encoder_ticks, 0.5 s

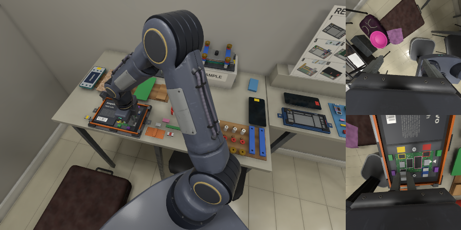R joints -20 41 -13 102 -17 43 -16, 464 -132 37, 0 0 -100, 64 -77 0, 15. L joints 24 -13 5 87 -18 98 -23, 276 406 365, 0 0 -100, 0 -100 0, 110. Torso joints 532. Base. Head -36 56. Camera 30 -41 674, 46 -33 -83, -59 -81 0
1819,2514,1905,3207,1856,2536,1863,15,2324,1899,2105,3042,1844,3168,1785,110,532,0,0,2048,1637,2680

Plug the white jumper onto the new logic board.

1827,2536,1904,3207,1853,2513,1864,0,2324,1900,2106,3041,1844,3168,1786,110,532,0,0,2048,1637,2680
